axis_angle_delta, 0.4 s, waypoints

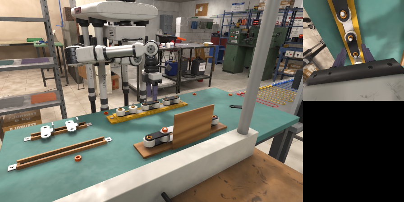R 570 -86 82, 2 2 -100, 99 -12 2, 47. Base. Camera 1245 -577 399, -75 54 -38, 58 81 2

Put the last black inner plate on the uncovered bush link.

position: 6.8 13.0 1.9; rotation: -0.01 0.06 -1.00 12.1
base: 0.0 0.0 0.0
